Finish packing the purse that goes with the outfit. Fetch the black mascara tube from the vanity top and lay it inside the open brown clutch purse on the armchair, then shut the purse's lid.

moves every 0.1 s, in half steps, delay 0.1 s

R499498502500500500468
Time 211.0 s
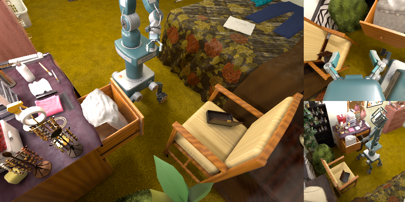C554 R511644444498567426411533532070

R493498489500502500500
R486496471501506502500
R468502450503510503500
R446510437505514505500
R425518441508516506500
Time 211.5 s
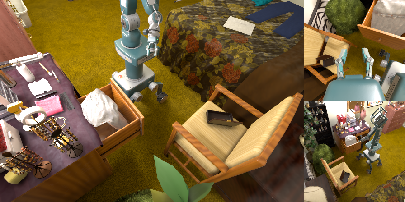C554 R506645436493568427412531537038

R411522451508518508500
R403524461508516508500
R398524467508516506500
R395522471508514506500
R394520476506514507500
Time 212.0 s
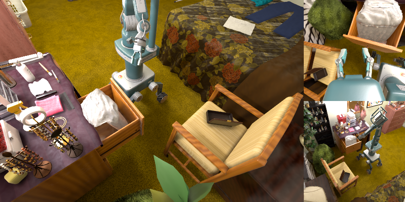C554 R482652425479573435418522552038

R395520478506514507500
R395520478506514507500
R395520478506514507500
R394522480505514505500
R394522480505514505500
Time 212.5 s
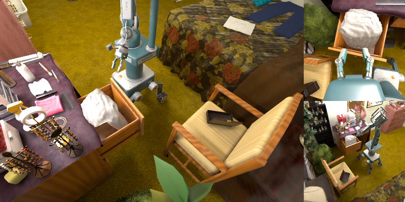C554 R454658418468576443424515563038

R394520482505512505500
R396520482505512505500
R394522482503512505500
R397522484503512505500
R397522486503512505500
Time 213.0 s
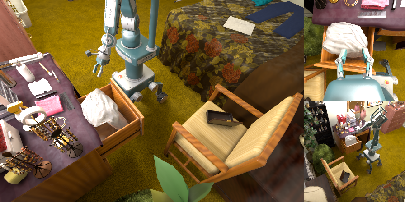C554 R426665413459577451431509572038

R397524486503510505500
R395524486502510506500
R395524486502510506500
R397524486502510506500
R398524487500510506500
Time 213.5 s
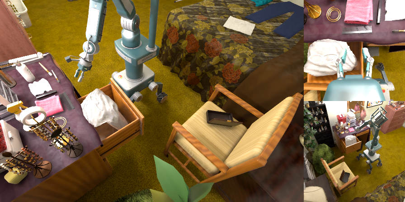C554 R398672409452576457438504578038

R398524489500510506500
R396526490500510506500
R398528489498508507500
R402526490498508507500
R407524491498508507500
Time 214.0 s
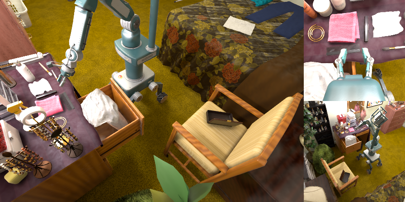C554 R370680406444574462444501583038

R424518495497506505500
R446512498497504505500
R471504499
R490498501
R499496502
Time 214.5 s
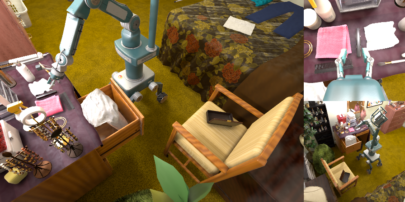C554 R355685405440571463448500585038

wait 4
R501494504
hold
hold
hold
R492510500
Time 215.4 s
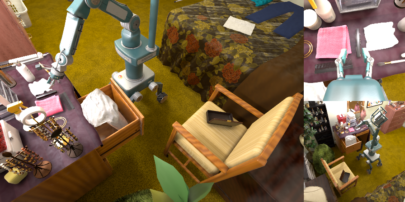C554 R355684405440571463448500585038

R481526499
R469542500501500498500
R465550499
R466550496
R472544495
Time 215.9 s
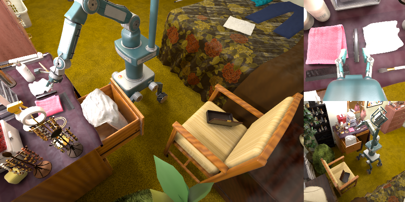C554 R349693405441572464448500585038

R480534495
R486526495
R491518496
R494512500
R498506501
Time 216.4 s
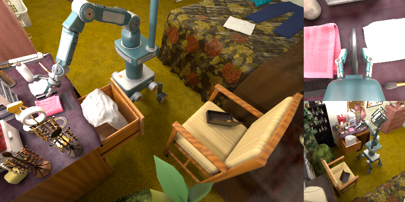C554 R344703403441572464448500585038

hold
R501496502
hold
R501496502500500500476
hold
hold
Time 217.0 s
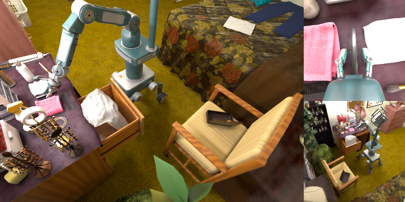C554 R343704403441572464448500585037

hold
hold
hold
R501494504500500500494
R502478506
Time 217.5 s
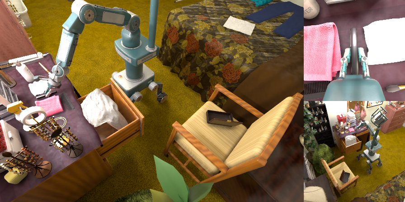C554 R343704402441572464448500585018

R503456510
R513436519500496500500
R528426528501492498500
R547424529505486495500
R565430527506480492500
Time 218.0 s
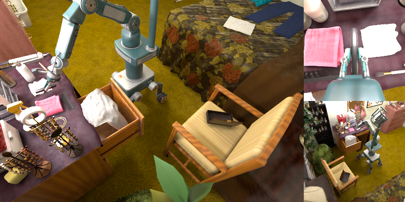C554 R348690406443573462444500583018

R585450511506474490500
R600470495508470490500
R606484487506466490500
R606488485504464491500
R596490487502466491500
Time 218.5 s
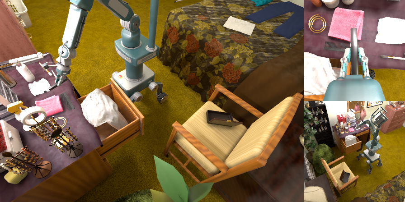C554 R372680406460579453424501565018

R588490487498470494500
R588490487495470497500
R598488487493466498500
R604486485491464498500
R608486484492464500500
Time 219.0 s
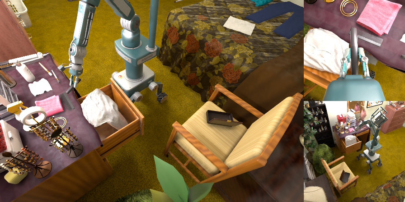C554 R397677401479579442409505540018

R604488485490466503500
R595488485490468503500
R580488489490472503500
R558490493492480502500
R536494497494488502500
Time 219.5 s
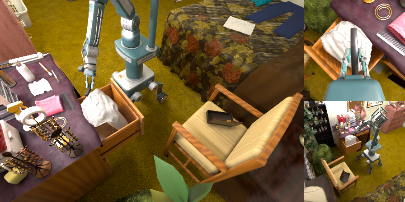C554 R421674397495573432401505513018

hold
hold
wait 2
R501496502
B500502505
B499505514
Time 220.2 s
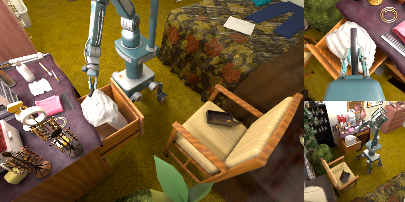C554 R424674396497572431401505510018

B498509524
B497514534
B497517544
B496520554
B496523561
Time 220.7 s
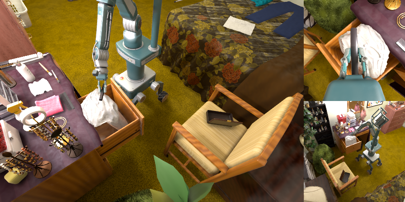C554 R442674389504572431400505499018

B495525568
B494527573
B493528577
B493529578
B493529580
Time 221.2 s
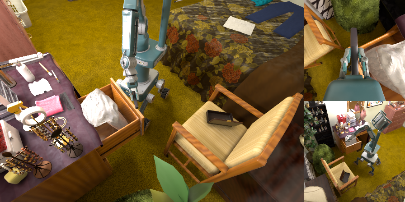C554 R492674378521572434404505474018

B493529580
B493528578
B494527574
B495526569
B495523562
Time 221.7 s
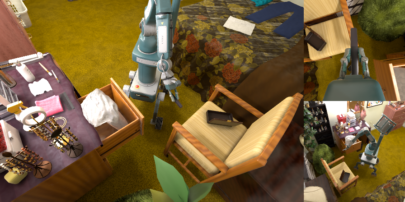C554 R549674381539572443415505447018

B496520555
B496517547
B497514538
B498510528
B499506516
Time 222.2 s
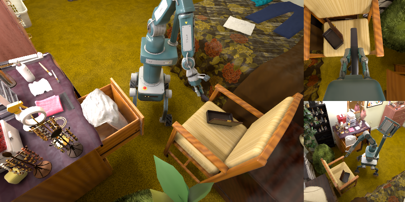C554 R585674393550572452427505432018

B500502506
hold
hold
hold
hold
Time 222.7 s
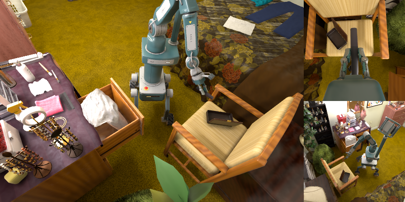C554 R590674395551572453429505430018

R502500501
R514514505502496501500
R529530509503490503500
R549550512505484503500
R564568516507480502500
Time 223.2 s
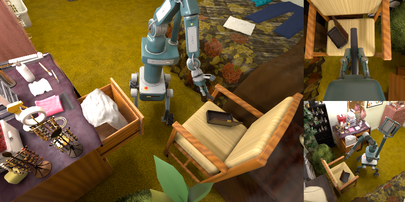C554 R593678396552573456432505427018

R571576517505478503500
R571578519505478503500
R571578519505478503500
R573578518503478503500
R573576518502478501500
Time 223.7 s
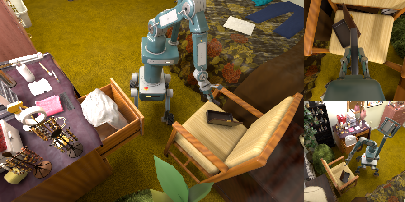C554 R612699400557577471447507416018

R573576518500478500500
R572576516500478500500
R575578518499478498500
R573576518497480497500
R571576517495480497500
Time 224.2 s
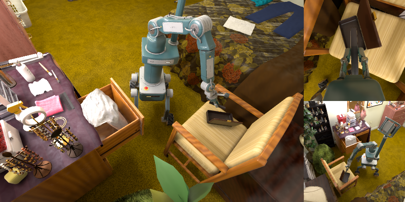C554 R633721404560578484465508407018

R569578511495482497500
R568580507495482495500
R560580501492484494500
R550574495492488492500
R535554491494492491500
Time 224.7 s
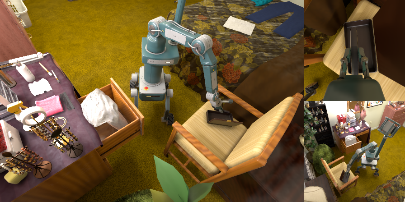C554 R651744406564576492482504402018

R520532491495496495500
R509512496
R500500500
R498494501499500498500
hold
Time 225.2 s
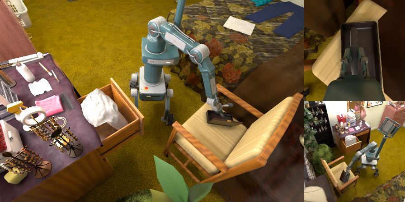C554 R657753405567574492486501401018

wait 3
R498494501
hold
hold
R498496501
hold
hold
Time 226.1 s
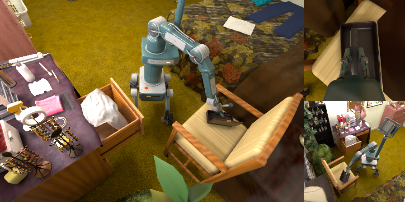C554 R657753404568573492486501401018

R491510496
R483526492498498499500
R484538494
R493538498
R498530501498500499500
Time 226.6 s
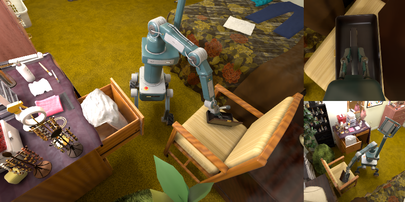C554 R654760403568573492487501401018

R498518501
R499512502
R499510502499500498500
hold
hold
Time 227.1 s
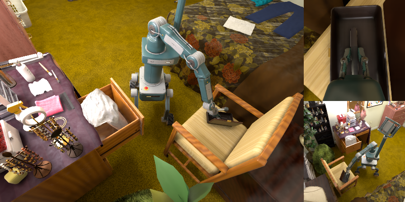C554 R655765403569572491487500401018

hold
R498498501500500500520
hold
hold
R497498503
hold
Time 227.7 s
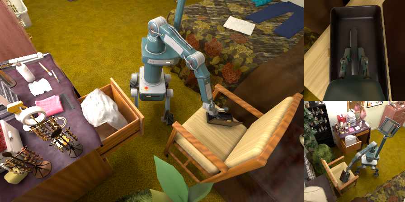C554 R654765403569572491487500401020

hold
R501490502
R499472502501500502500
R494450502
R491422498502498501500
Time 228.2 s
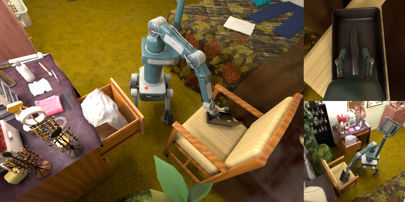C554 R654762403568572491487500401038

R490402494502498501500
R491388488501496502500
R488388485498494501500
R483390475498496499500
R474400465498498499500
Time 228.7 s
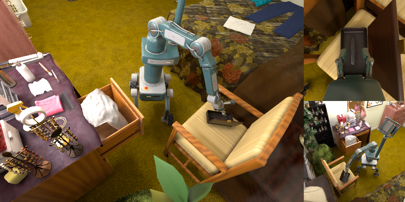C554 R652736400568573493490500400038

R459428445496502499500
R446462427496506499500
R448492429498508499500
R459512447499506498500
R476530471500504500500
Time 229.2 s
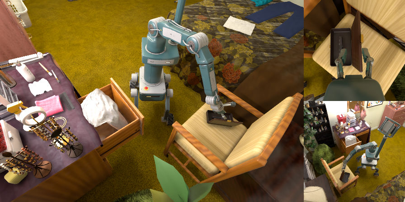C554 R641724385569572489487497401038

R488538487
R498540499
R498532501
R499516502500500500500
R499502502
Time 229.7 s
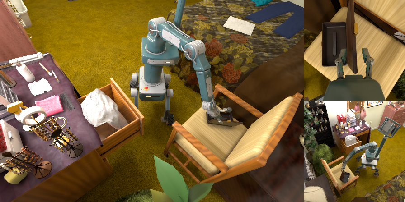C554 R638735381568572488485498401038

hold
hold
R500494523499498502500
R503492545499496502500
R505492559497496505500
R504498563497494505500
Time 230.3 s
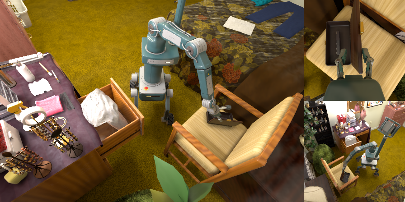C554 R639734387567573489487497401038

R506506564495494505500
R506518564496494507500
R507528560496492507500
R504536555494492508500
R505540550494494508500
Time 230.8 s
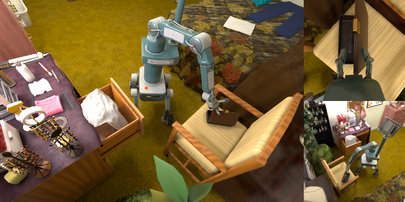C554 R641740403563577490494492401038

R503540545494494508500
R503538536494494508500
R502532531495496505500
R502524522497496503500
R500524516
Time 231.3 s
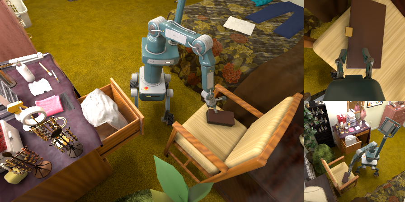C554 R643750413559580488499486401038

R501520510
R500514506501500502500
R499512504
R499510502
R496506501
